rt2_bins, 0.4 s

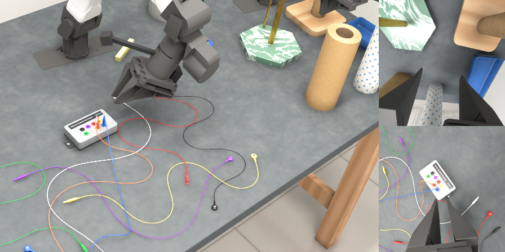R 336 -334 894, -12 -45 -89, -96 27 -1, 18. L 306 293 935, 4 -2 -100, -6 100 -3, 75. Camera 1188 -828 1793, -55 45 -70, 53 84 12

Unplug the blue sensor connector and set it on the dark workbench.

0 130 124 125 122 134 156 192 128 128 128 128 128 128 0
